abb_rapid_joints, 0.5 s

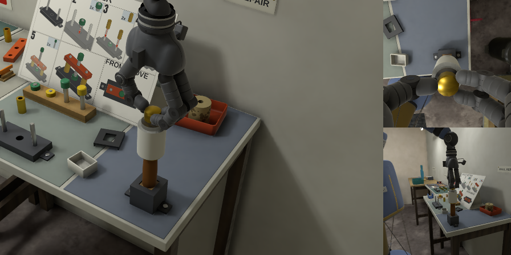R joints 148 19 -135 108 -54 44 -126, 704 -91 226, 1 0 -100, 46 -89 0, 22, tips 0 -23 158, 15 21 160, -15 21 160. Torso joints 463. Base. Camera 416 -749 756, 39 69 -61, 90 -43 9
MoveAbsJ [147.9,18.7,-134.8,107.8,-53.6,44.5,-125.6], vmax, fine, tool0;
g_MoveTo 21.6;
Set_thumb [0.0,-23.3,157.6];
Set_index [15.2,20.9,159.6];
Set_middle [-15.2,20.8,159.6];
Set_torso [463.3];
Set_base [0.0,0.0,0.0];

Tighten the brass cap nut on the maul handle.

MoveAbsJ [143.3,21.3,-127.6,106.4,-63.1,42.2,-69.9], vmax, fine, tool0;
g_MoveTo 6.8;
Set_thumb [0.0,-10.7,151.9];
Set_index [15.2,9.2,154.1];
Set_middle [-15.2,9.1,155.2];
